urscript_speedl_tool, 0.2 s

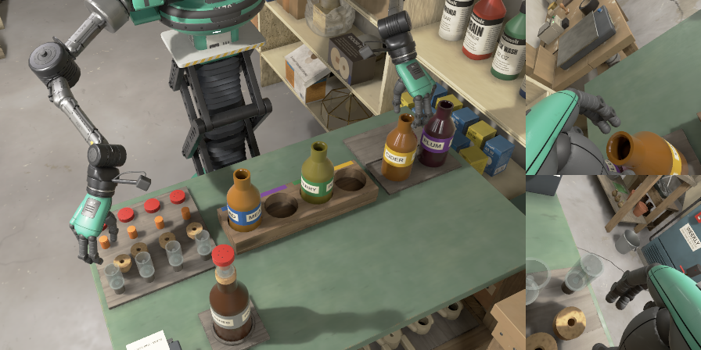R -389 960 720, -1 100 0, -41 0 -91, 48, tips 15 15 124, 24 79 125, 6 78 125, -10 40 66, -22 39 60. L 333 836 1017, -1 100 0, -55 0 84, 52, tips 15 -13 125, 24 -80 126, 6 -80 126, -10 -40 66, -21 -39 59. Base. Camera 1043, -2 71 70, 100 3 0

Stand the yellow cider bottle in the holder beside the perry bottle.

speedl(in_tool([0.000, 0.000, 0.000, 0.00, 0.00, 0.00]), a=5) # right
rq_move(126) # right
set_thumb([0.000, 0.000, 0.000]) # right
set_index([0.000, 0.000, 0.000]) # right
set_middle([0.000, 0.000, 0.000]) # right
set_ring([0.000, 0.000, 0.000]) # right
set_little([0.000, 0.000, 0.000]) # right
speedl(in_tool([0.000, -0.002, 0.064, 0.00, 0.00, 0.00]), a=5) # left
rq_move(138) # left
set_thumb([-0.001, -0.037, -0.005]) # left
set_index([0.000, 0.020, -0.005]) # left
set_middle([0.000, 0.020, -0.005]) # left
set_ring([0.000, 0.000, 0.000]) # left
set_little([0.000, 0.000, 0.000]) # left
set_base([0.000, 0.000, 0.00])
